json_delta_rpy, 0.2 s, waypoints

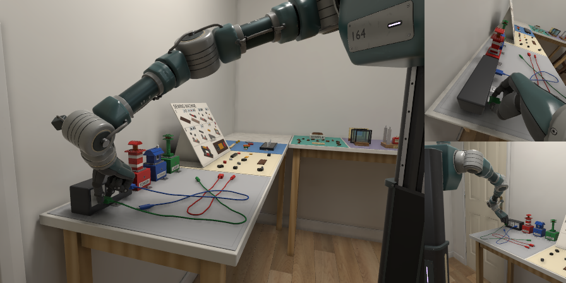R 607 -258 44, 27 -25 -93, -65 -76 1, 3, tips 11 35 123, 16 61 126, 7 45 63, -10 43 56, -22 42 51. Base. Camera 524 428 281, -27 -95 -15, -96 27 1

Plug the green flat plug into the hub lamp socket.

{"arm": {"position": {"x": 0.2, "y": 0.2, "z": 1.1}, "rotation": {"roll": 0.2, "pitch": -0.3, "yaw": 0.9}, "grip": 0.00, "thumb": {"thumb_x": 13.0, "thumb_y": 22.0, "thumb_z": -8.0}, "index": {"index_x": 4.0, "index_y": -24.0, "index_z": -10.0}, "middle": {"middle_x": 0.0, "middle_y": 0.1, "middle_z": 0.0}, "ring": {"ring_x": -0.2, "ring_y": 0.5, "ring_z": 0.3}, "little": {"little_x": 0.5, "little_y": -0.2, "little_z": -0.1}}, "base": {"forward": 0.1, "left": -0.2, "turn_left": 0.0}}
